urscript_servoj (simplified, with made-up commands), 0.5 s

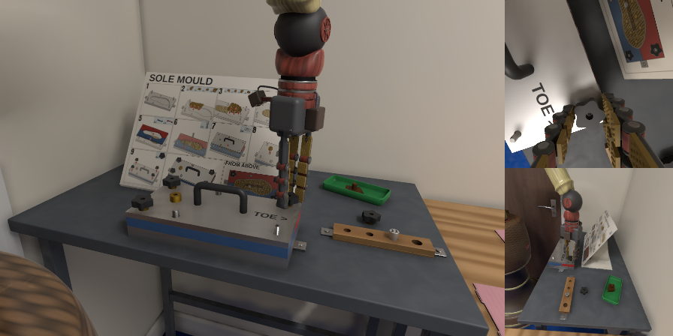R joints 23 17 36 90 0 36 89, 539 -216 79, 0 0 -100, 93 -38 0, 33. Torso joints 246. Camera 17 -252 320, 92 19 -35, 21 -98 3
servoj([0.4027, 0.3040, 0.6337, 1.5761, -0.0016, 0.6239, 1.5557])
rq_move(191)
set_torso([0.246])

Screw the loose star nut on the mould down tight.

servoj([0.4040, 0.2985, 0.6367, 1.5811, 0.0042, 0.6121, 2.2754])
rq_move(170)
